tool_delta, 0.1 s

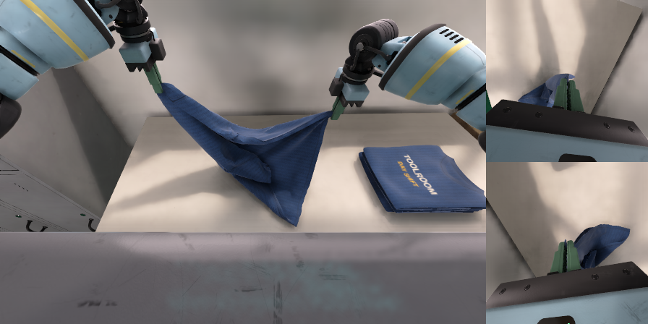R 285 370 475, 0 100 6, -1 6 -100, 4. L -229 277 474, 1 100 5, -1 -5 100, 4. Base. Head 0 52. Camera 1432, 0 79 62, 100 0 0

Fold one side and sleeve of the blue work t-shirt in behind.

R502496466502500500498 L511503480498500500496
